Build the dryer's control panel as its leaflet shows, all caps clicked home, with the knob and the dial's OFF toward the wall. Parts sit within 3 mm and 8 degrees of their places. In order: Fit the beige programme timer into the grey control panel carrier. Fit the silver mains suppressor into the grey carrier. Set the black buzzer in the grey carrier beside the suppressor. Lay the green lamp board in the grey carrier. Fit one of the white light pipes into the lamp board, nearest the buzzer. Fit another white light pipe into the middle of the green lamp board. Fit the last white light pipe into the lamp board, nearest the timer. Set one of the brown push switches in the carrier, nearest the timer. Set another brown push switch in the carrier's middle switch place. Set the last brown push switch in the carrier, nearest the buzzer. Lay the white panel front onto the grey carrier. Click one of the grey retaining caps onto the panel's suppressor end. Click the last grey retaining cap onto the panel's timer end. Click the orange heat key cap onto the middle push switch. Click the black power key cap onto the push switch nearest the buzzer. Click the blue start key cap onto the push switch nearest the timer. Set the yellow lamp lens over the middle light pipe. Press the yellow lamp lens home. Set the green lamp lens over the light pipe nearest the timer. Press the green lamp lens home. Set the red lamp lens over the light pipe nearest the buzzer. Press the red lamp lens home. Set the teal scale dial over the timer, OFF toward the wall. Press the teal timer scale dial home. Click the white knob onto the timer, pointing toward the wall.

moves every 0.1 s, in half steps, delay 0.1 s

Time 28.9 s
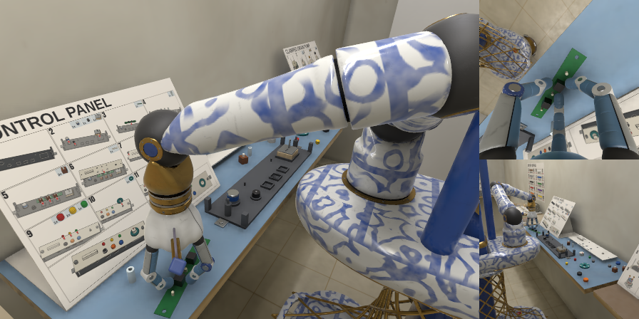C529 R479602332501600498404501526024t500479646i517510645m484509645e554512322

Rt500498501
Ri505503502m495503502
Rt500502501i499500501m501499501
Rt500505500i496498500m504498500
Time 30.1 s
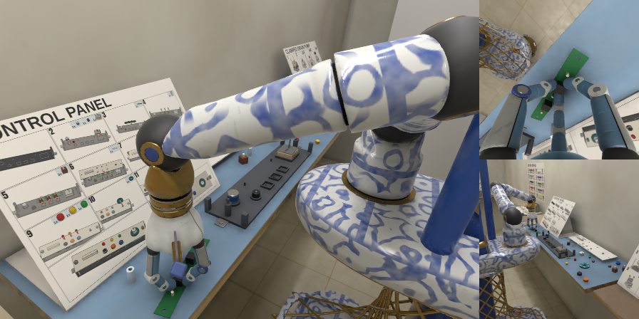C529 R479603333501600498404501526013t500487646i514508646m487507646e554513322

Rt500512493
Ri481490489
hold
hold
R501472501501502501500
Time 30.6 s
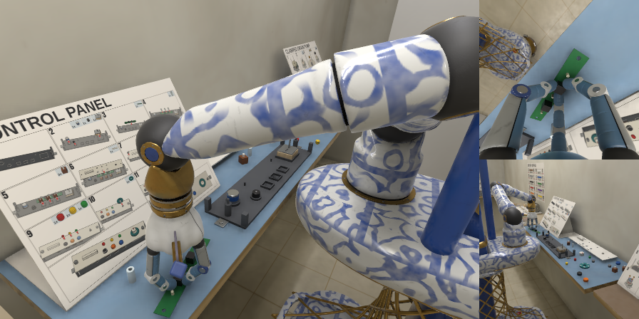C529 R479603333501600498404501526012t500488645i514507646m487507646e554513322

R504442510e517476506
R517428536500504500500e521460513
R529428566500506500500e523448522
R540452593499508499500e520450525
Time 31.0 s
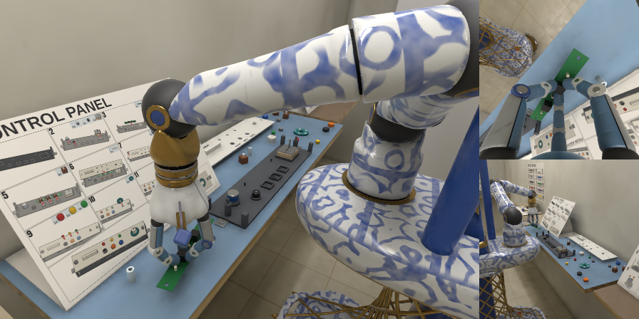C529 R482589341499600498404500529012t500488645i514507646m487507646e559504325

R548480611500508497500e512460524
R551494616501510499500i481491489m520491489e503466524
R550498618501512499500e496470525
R550500615501510499500e488474531
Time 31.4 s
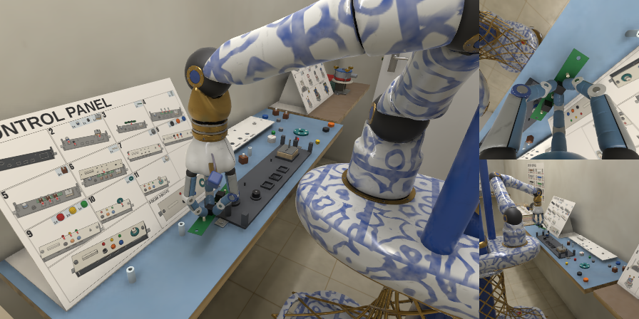C529 R491587362499600497406500535012t500488645i514508646m487507646e560497330

R551502619503510497500e482474533
R552500621504512499500e475474537
R551500616503512500500e469476540
R551502616501510499500e462480547
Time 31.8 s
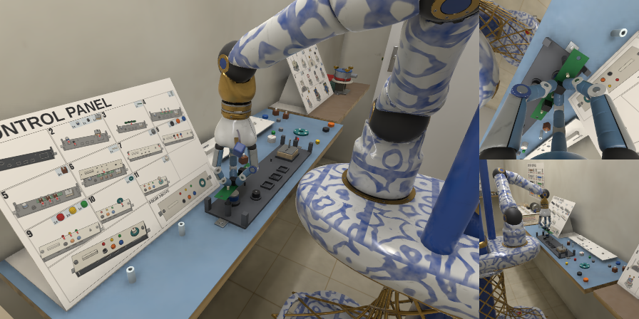C529 R502587388499600498410500543012t500488645i514508646m487507646e556490338

R551504616501510499500e454482556
R547516612501508499500e447486563
R543532599503506497500e440494567
R529546566e447506552
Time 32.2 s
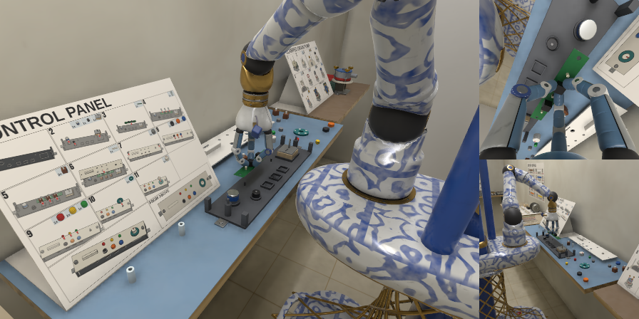C529 R512590413499600497413501549012t500488645i514508646m487507646e546486351

R513548532503502500500i480492489m520491488e458514531
R505530512503502500500e477512513
R503510503
hold
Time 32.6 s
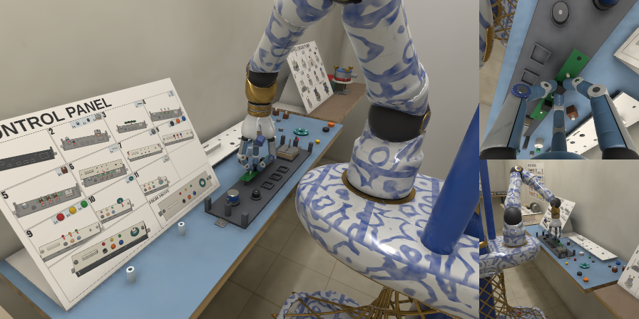C529 R515598420500600498414500551012t500488645i513508646m487507646e537487359

hold
hold
R500504500503500503500
R500506500506498503500
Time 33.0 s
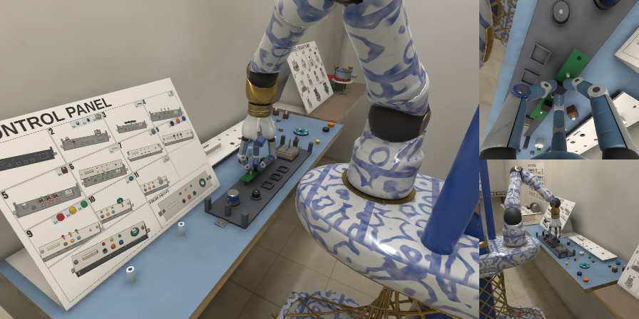C529 R515598420499600499414500551012t500488645i513508646m487507646e537487359

R500506500504498502500t500511494i480492488m521492487
R500506500
R500506500
R501506499
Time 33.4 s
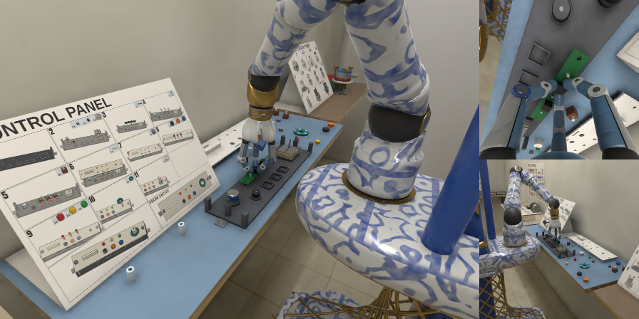C529 R515599420498600501413497550012t500488645i514508646m488507646e537487359

R501508501
R501508501
R500510500
R500510500
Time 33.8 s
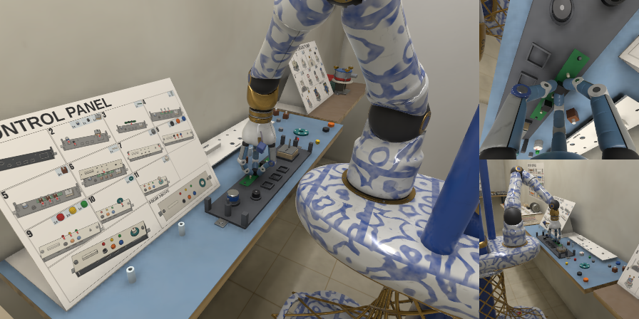C529 R515601420498600502413497550012t500488645i514508646m488507646e536488359

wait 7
Rt500510495i481492489m520492488
Rt500505498i490496496m510497495
Rt500499500i499500500m500500501
Ri501500500m499500500
Rt500499500i501501500m499501500
Rt500498499i501501499m499501499
Rt500497500i502502500m498502500
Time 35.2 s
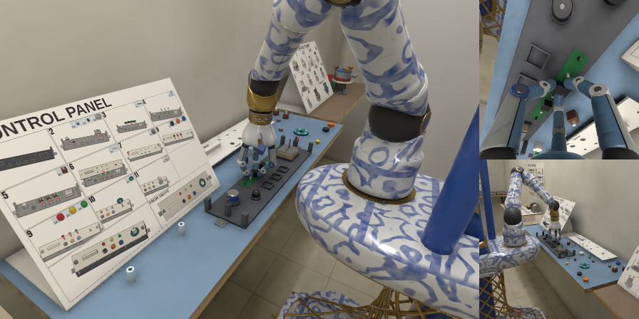C529 R515602420498600502413497550016t500486646i516509646m485508647e536488359

Rt500493500i505503500m495504500
Rt500494501i506504501m494504500
Ri506504501m494504500
Rt500498501i505503501m498501500
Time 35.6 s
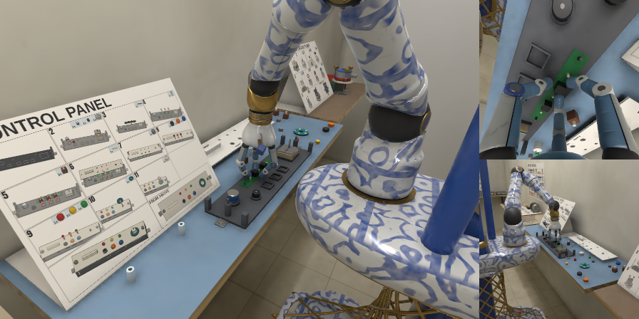C529 R515602420498600502413497550028t500479646i519511646m481511646e536488359

R499480499497500500500
R497452497494500497500i504502501m500500501
R480438472t500501500i500500499m500500501
R454442436499498499500t500505498i493496498m505497498e547502439
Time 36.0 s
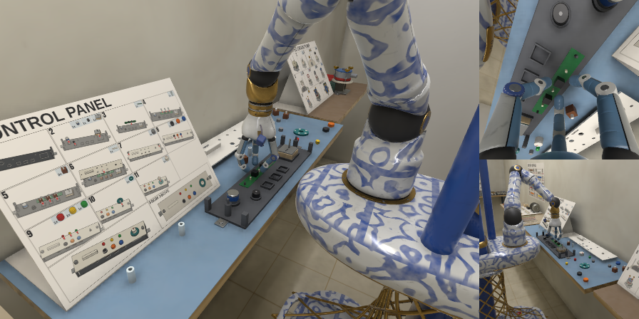C529 R514595419499600499413499550033t500478647i524514647m479512647e539486359

R438460407t500501500i497499500m503498500e541518429
R430482396i497498501e531526436
R426496391500498500500t500501500i498499500m503498499e520530446
R425500390500496500500t500508497i490494496m510494495e512532454
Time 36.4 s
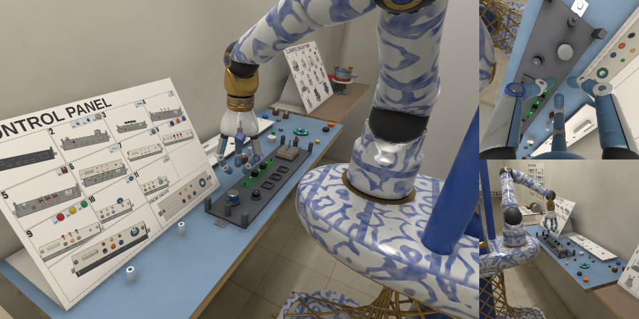C529 R501588399500600500413500549027t500480646i520511647m482510647e548489345

R426500391497496500500t500499500i499499500m499501500e506532462
R426500391e501534466
R425500393499496501500t500495502e497534470
R426500391i502501501e490536474
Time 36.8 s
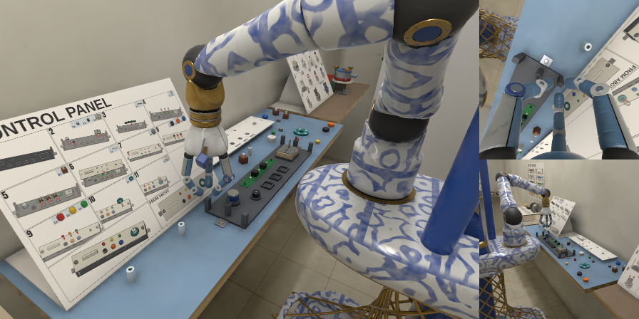C529 R483588372501600500411501546025t500480646i517510646m483510646e549499334

R425502390497498503500e484538480
R425502390497496503500e477542484
R427504393e469546488
R429510394e463548493
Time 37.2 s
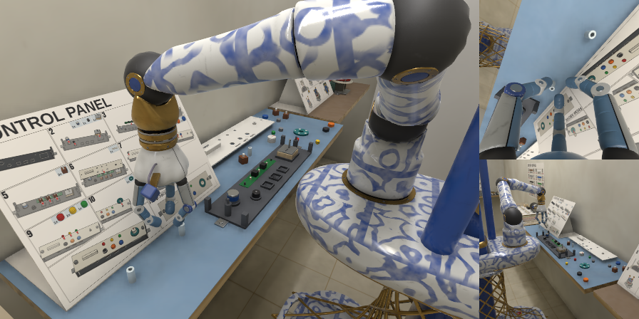C529 R469588350501600500410501544026t500479647i518510647m482511646e546506330

R442522414e463544499
R461536443497498503500e472538499
R480532470e485526498
R493516487
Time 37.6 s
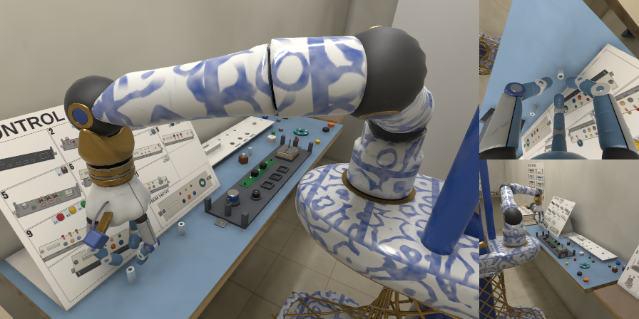C529 R459593334501600500410501544026t500479647i518510647m482511646e538516329

hold
hold
R500502500499498499500t500501500i499500500
R501514501499490499500t500502499i498499499m501499499
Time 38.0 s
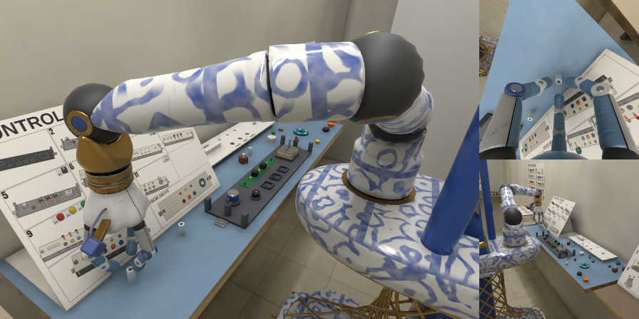C529 R458594333500600499410501543026t500479647i518510647m482511646e538517329

R501526501500484500500t500505498i494496497m506497498
R501526499500488500500t500501500i499500500m501500500
R501522499t500503499i497498499m503498499
R501514501t500505498i493496497m506496497
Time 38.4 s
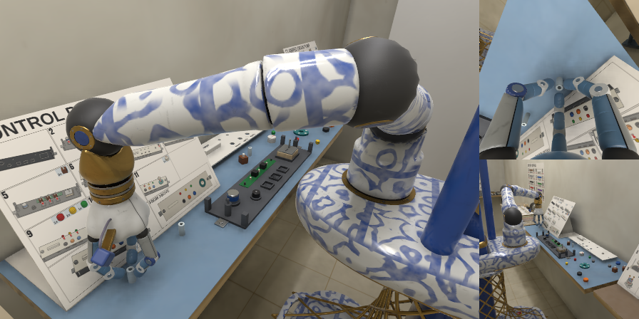C529 R459599333501600499407501536020t500482646i515509645m485509645e537519329

Rt500499500i500500501m500500501
Rt500497502i504502502m497502502
Rt500498502i502501502m498501502
Rt500503501i498499501m502499501
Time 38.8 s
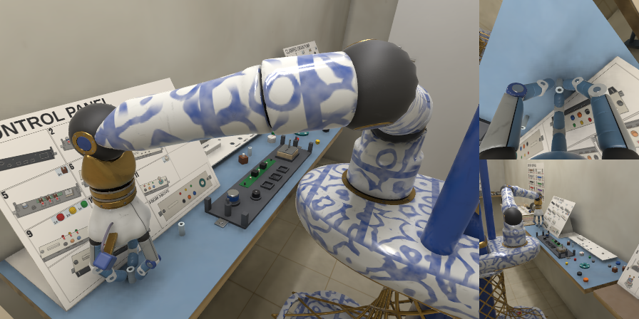C529 R459601333501600498407501536019t500482646i514508646m485509646e537519329

Rt500505500
Rt500505500i496498500m504498500
Rt500505500i496498500m504497500
Rt500504500m504497500
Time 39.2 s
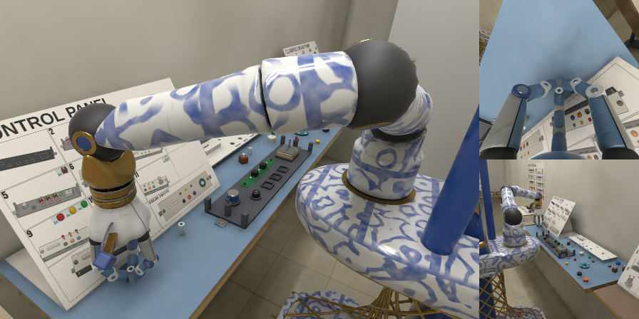C529 R459601333501600498407501536011t500487647i512507647m488507647e537519329

Rt500502499i496498498m503498498
Rt500505496i492495495m507496495
Rt500508495i489493493m511494493
Rm510495494
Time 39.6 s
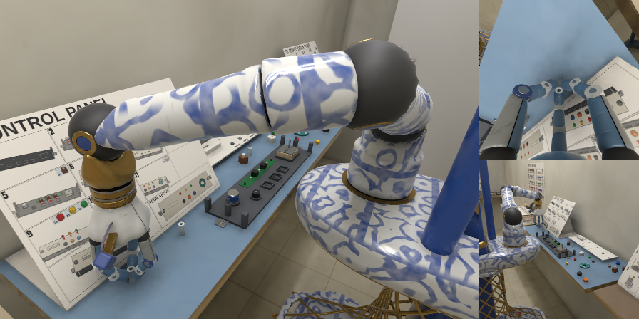C529 R459600333501600498407501536008t500488646i510506646m489506646e537519329

Ri491494494
Rm509495495
hold
R500494500
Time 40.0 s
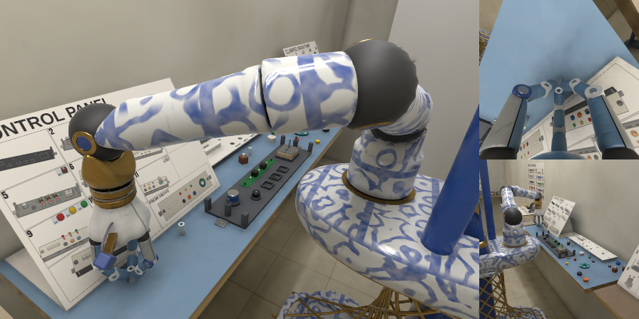C529 R459601333501600498407501536008t500488646i510506646m490506646e537519329

R500472503500498500500
R507448510e513476502
R527440541500496500500
R547444568500492500500
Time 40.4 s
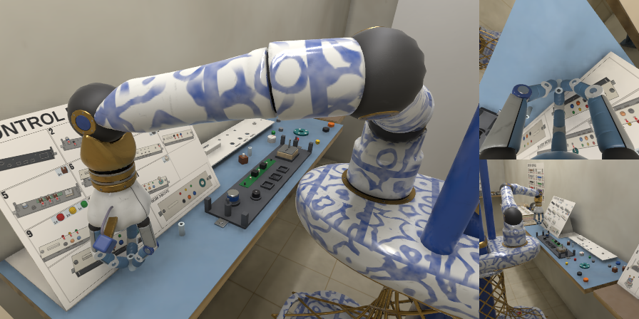C529 R461591337500600498406501534008t500488646i510506646m490506646e540513330

R560464591500490500500e539442510
R568484603501488499500e536450513
R573496605503486497500e529452519
R573500607503486497500e522454523
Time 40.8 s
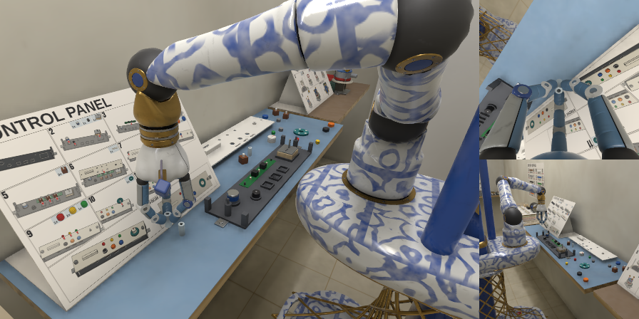C529 R473587356499600498404500526008t500488646i510506646m490506646e546503332

R570500604501486499500e515456527
R571500606501486499500e512458533
R573500607503486497500e509460539
R571500606503486497500e504462543
